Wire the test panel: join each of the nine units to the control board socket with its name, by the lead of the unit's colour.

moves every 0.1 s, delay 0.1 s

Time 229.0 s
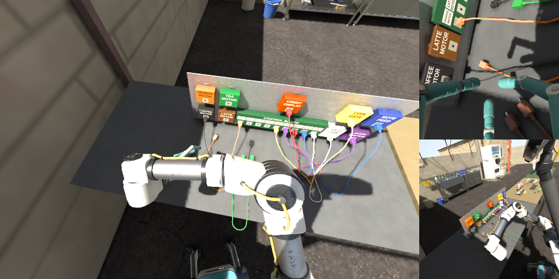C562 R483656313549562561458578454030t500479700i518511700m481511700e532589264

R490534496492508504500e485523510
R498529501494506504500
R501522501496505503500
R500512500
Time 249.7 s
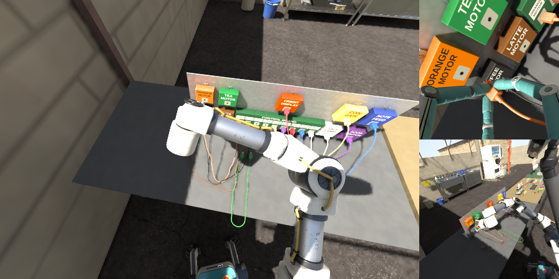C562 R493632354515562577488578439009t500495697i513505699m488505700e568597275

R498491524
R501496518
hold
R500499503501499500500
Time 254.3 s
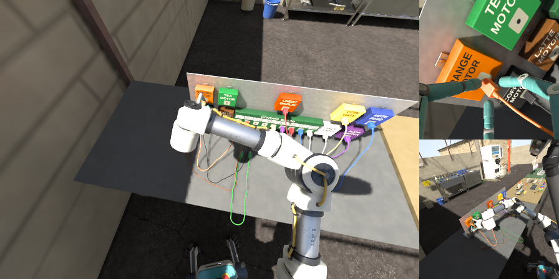C562 R492634363515547587492588454030t500480700i520511700m481511700e568600277

R497505489509501498500
R498502494
hold
hold
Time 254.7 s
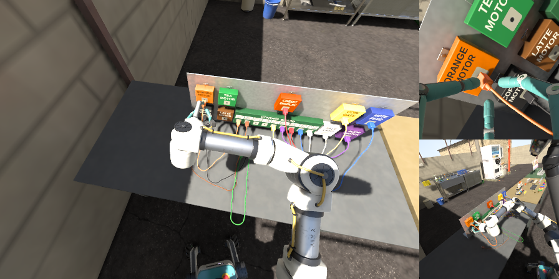C563 R492635360516537591493593463030t500479700i519511700m481511700e567599277

hold
hold
hold
R500499499
R500499500
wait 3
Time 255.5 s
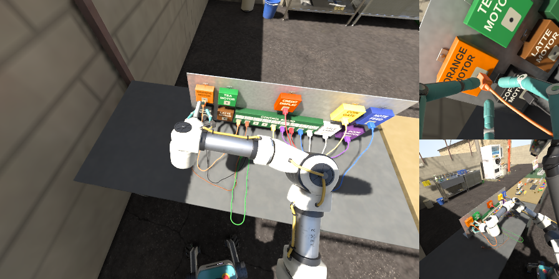C563 R492635361516538591493593463030t500479700i519511700m481511700e568600277

hold
R499501498506500498500t500505500i495497500m505497500
R500503497512500497500
R500505497516500496500t500505500i495497500m505497500
R500505497517500497500t500505500i495497500m505497500
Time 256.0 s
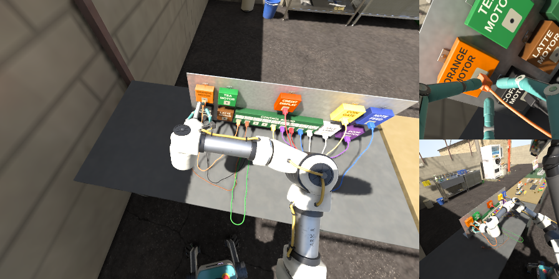C562 R492636361517530594495595470021t500483700i515508700m486508700e567600277

R499503498512500498500t500505500i495497500m505497500
Rt500505500i495497500m505497500
R499498499t500505500i495497500m505497500
Rt500505500i495497500m505497500
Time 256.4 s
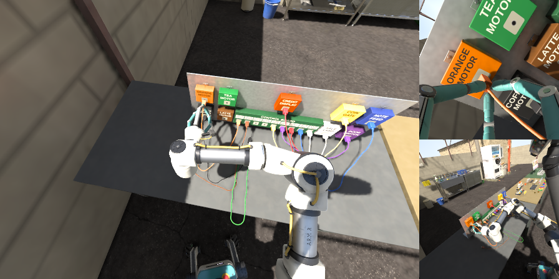C563 R492636361517518597497598483009t500489700i510505700m491505700e566601278

R500499500t500505500i495497500m505497500
Rt500500499i494497499m501500499
R499497501t500506498i493496497m508496497
R499495502t500511496i487493494m514492494
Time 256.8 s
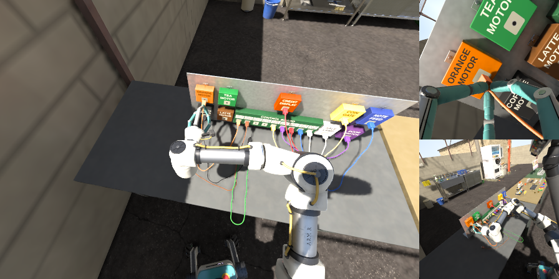C562 R492636361518517597497598483003t500492699i506504700m492504700e566601278

R498494501t500514495i483490492m519489492
R498493502
hold
hold
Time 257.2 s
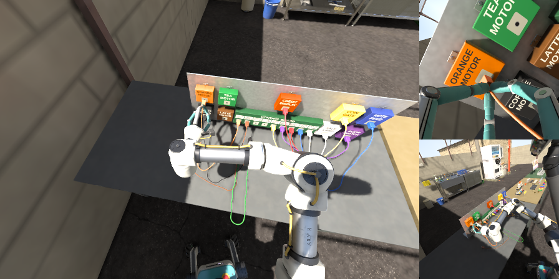C562 R492635361517518597497598483002t500494699i506504700m493504700e565600278

hold
hold
R501499504e500500501
R502499506
R503499509
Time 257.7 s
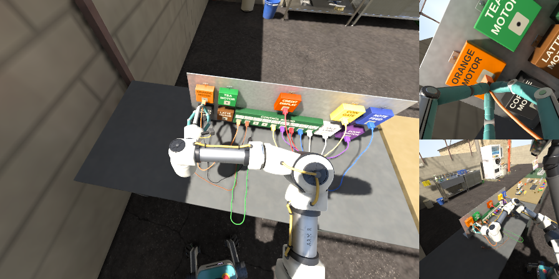C562 R492635362517518597497598483002t500494699i506504700m493504700e565600278

R504499511
R505500513
R506500514
R507500516
